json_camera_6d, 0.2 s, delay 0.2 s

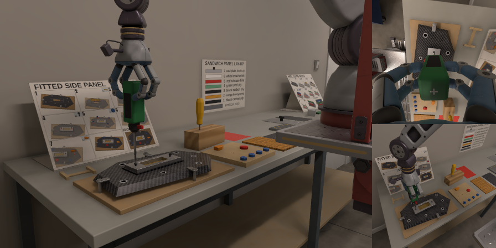R -135 -62 770, -1 98 17, -78 -11 61, 36, tips 18 -26 131, 18 26 130, -18 26 130, -18 -26 130. Camera 311, 0 -98 -18
{"arm": {"position": [-0.135, -0.062, 0.770], "rotation": [-0.623, 0.131, -0.771, -0.782, -0.114, 0.612], "gripper": 0.036, "thumb": [0.018, -0.026, 0.131], "index": [0.018, 0.026, 0.130], "middle": [-0.018, 0.026, 0.130], "ring": [-0.018, -0.026, 0.130]}}

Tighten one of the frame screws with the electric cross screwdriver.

{"arm": {"position": [-0.135, -0.053, 0.772], "rotation": [-0.623, 0.130, -0.772, -0.783, -0.115, 0.612], "gripper": 0.021, "thumb": [0.018, -0.004, 0.117], "index": [0.018, -0.008, 0.107], "middle": [-0.018, -0.008, 0.109], "ring": [-0.018, 0.008, 0.108]}}
